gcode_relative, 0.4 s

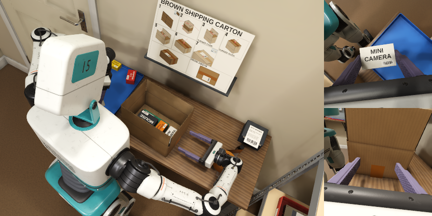R 424 -256 91, -7 97 -24, 100 7 0, 100. L 291 225 169, -29 11 -95, 49 87 -5, 89. Base. Camera -166 -428 1293, 46 27 -84, 62 -78 9

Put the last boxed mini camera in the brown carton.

T2 G91 G1 X17.7 Y-67.0 Z96.7 A-1.1 B0.8 C27.4 S79.4
